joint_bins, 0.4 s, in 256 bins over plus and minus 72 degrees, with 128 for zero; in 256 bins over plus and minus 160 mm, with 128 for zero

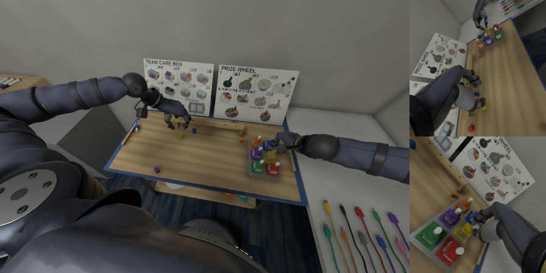R joints 99 45 -122 115 43 -43 68, 529 -137 119, 5 -2 -100, 90 44 4, 4, tips 14 37 124, 24 56 125, 6 56 124, -10 43 56, -22 42 51. L joints 81 83 -86 122 99 -51 -21, 430 280 192, 0 1 -100, -57 82 0, 34, tips 15 -22 125, 23 -71 125, 6 -71 126, -10 -40 66, -22 -39 60. Torso joints 720. Base. Head 23 53. Camera 118 29 624, 56 24 -79, 39 -92 0

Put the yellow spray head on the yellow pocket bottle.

115 102 145 119 138 53 205 0 128 128 128 128 128 128 128 128 128 128 128 128 128 128 128 128 128 128 128 128 128 128 91 128 128 128 128 128 128 128 128 128 128 128 128 128 128 128 129 128 128 128 128 128
